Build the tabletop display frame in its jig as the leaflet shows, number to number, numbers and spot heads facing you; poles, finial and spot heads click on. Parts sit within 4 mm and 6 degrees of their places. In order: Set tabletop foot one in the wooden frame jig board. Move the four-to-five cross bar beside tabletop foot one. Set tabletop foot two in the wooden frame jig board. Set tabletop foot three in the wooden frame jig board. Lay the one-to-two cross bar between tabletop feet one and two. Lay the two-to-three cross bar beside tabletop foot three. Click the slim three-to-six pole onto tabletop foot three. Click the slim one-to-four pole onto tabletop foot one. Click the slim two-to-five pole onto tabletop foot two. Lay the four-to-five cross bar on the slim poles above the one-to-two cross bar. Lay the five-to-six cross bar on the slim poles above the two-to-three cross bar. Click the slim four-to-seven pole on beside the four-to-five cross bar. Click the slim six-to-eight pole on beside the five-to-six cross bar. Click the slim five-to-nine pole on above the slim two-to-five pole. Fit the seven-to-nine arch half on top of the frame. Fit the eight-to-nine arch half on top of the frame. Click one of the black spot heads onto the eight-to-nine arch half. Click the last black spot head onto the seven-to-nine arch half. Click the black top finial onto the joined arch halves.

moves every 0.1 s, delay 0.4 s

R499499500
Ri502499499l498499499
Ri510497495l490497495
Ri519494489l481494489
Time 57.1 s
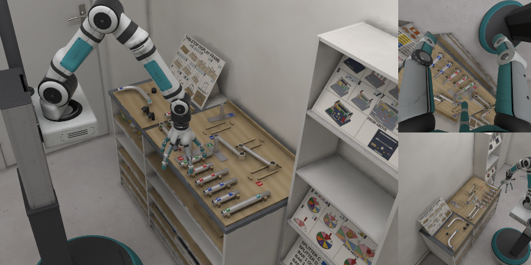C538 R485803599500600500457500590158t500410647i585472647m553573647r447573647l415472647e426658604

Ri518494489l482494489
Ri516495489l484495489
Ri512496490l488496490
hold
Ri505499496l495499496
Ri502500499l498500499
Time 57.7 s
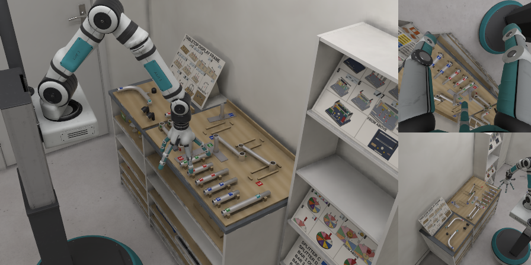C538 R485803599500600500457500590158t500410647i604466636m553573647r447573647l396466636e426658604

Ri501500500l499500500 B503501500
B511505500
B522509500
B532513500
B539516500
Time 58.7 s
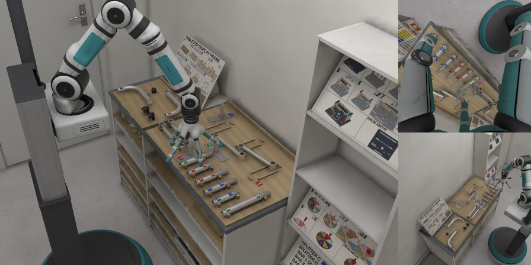C538 R498803613500600500457500590158t500410647i613464629m553573647r447573647l387464629e438658618

B521509500
B510504500
hold
hold
hold
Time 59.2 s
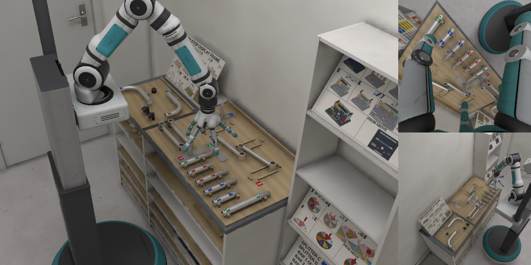C538 R511803628500600500457500590158t500410647i613464629m553573647r447573647l387464629e451658632

hold
hold
hold
hold
hold
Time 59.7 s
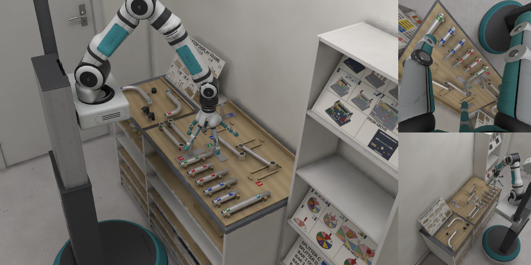C538 R511803628500600500457500590158t500410647i613464629m553573647r447573647l387464629e452658632

hold
R501499508500499500500t500501500m499499500r501499500
R502499518500497500500t500505500m497496500r503496500
R504499530500495500500t500508500m496494500r504494500
R505499539500493500500t500510500m494492500r506492500
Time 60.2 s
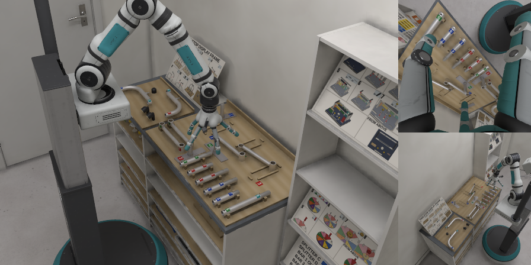C538 R512803628500600500457500590158t500410647i613464629m553573647r447573647l387464629e452658633

R507498548500490500500t500510500m494492500r506492500
R508498554501488500500t500508500m494491500r506491500
R508498556501487500500t500506500m494491500r506491500
R508498556501486499500t500505500m494491500r506491500
R509498556501485499500t500506500m494491500r506491500
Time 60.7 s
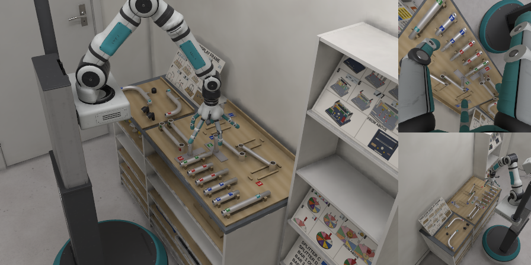C538 R514803643499600499450500586145t500420647i613464629m547565647r453565647l387464629e453659638

R508499556501485500500t500507500m493491500r507491500
R509499556500485500500t500507500m493491500r507491500
R509498556501484500500t500508500m493491500r507491500
R509498556501483500500t500508500m493491500r507491500
R508498555501483500500t500508500m493491500r507491500
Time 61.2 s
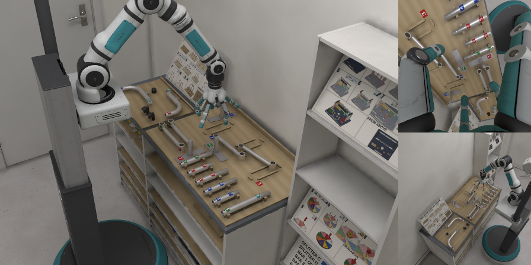C538 R518803674500600500429500570117t500430647i613464629m538552647r462552647l387464629e455662652

R508498555501484500500t500508500m493490500r507490500
R509498555501484500500t500509500m493490500r507490500
R509499555501484500500t500510500m497495500r503495500
R509499555501485499500t500511500m497495500r503495500
R509498555501486499500t500511500m498497500r502497500
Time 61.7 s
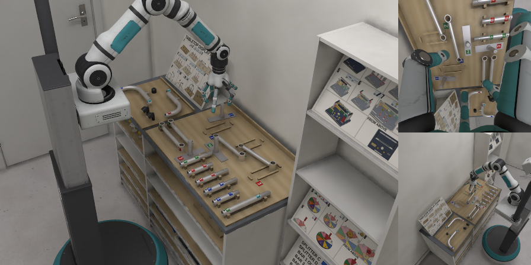C538 R523802708500600500410500543084t500443647i613464629m527538647r473538647l387464629e458671670

R509498555501486500500t500511500
R508498553501487500500t500509497i499500501m494492497r506492497l501500501
R508498550501488500500t500501500i500499500m499500500r501499500l500499500
R507498545501490499500t500501500m499500500
R506499539501493499500i500500499m502503501r498503501l500500499
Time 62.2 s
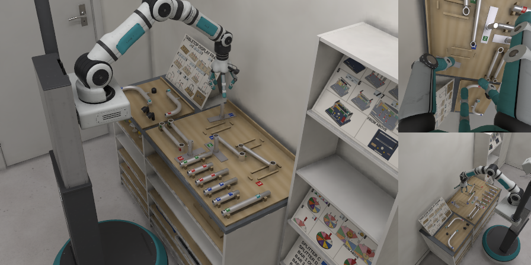C538 R528802739500600500401500516061t500459647i613464629m522530647r478530647l387464629e460685684

R504498530501495500500
R503498520500496500500i501500499l499500499
R502498512
R501499507501499499500i502499498l498499498
Ri504499496l496499496
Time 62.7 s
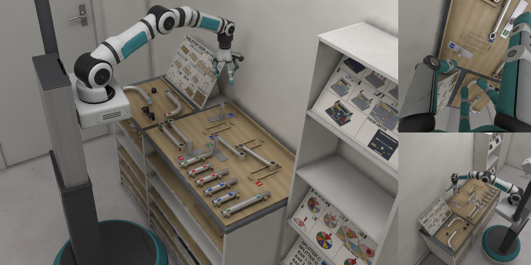C538 R531801761500600500400500500056t500463647i611464631m521529647r479529647l389464631e461701694

hold
hold
hold
hold
R499498498
R499498497
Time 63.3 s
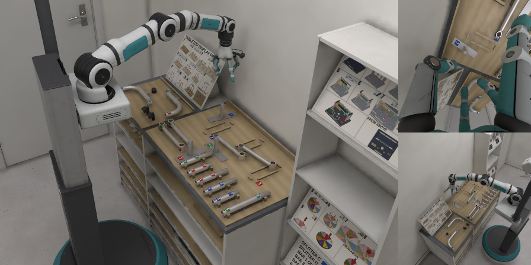C538 R532801766501600500400501497057t500463647i610464631m521529647r478529647l389464631e462711697

R499498497
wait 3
R499502498
R499507498e501513501
R499513498e501520501
R499519498e501525501
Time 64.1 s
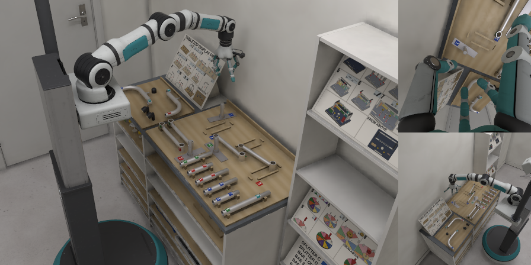C538 R532801766501600500400501497057t500463647i610464631m521529647r478529647l389464631e462710697

R499523498e501527501
R499528498e501531501
R499526498e501530501
R499522499e501527501
R499519499e500525501
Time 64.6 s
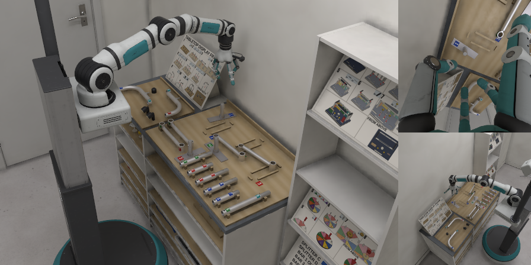C538 R532808766500600500400500497057t500463647i610464631m521529647r478529647l389464631e462719697

R499520498e501526501
R499522498e501527501
R499521498e501527501
R499522498e501527501
R499521498e501526501
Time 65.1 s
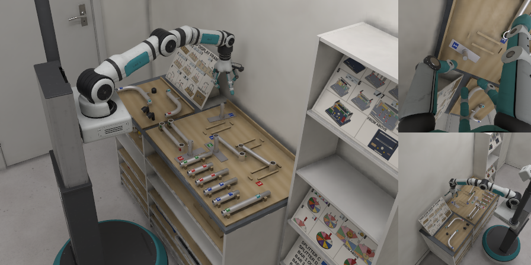C538 R532822766500600500400501497057t500463647i610464631m521529647r478529647l389464631e462732697

R499521498e501527501
R499520499e501526501
R499518499e500525500
R499512499e500520500
R499505498
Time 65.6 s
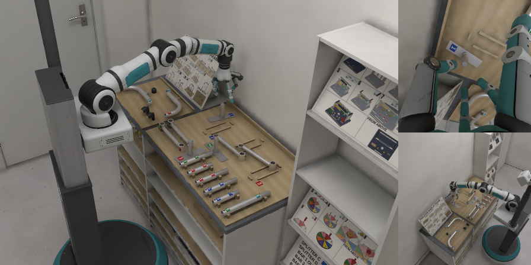C538 R532835766500600500400500497057t500463647i610464631m521529647r478529647l389464631e462744697

hold
hold
hold
hold
R499501499i502499498l498499498
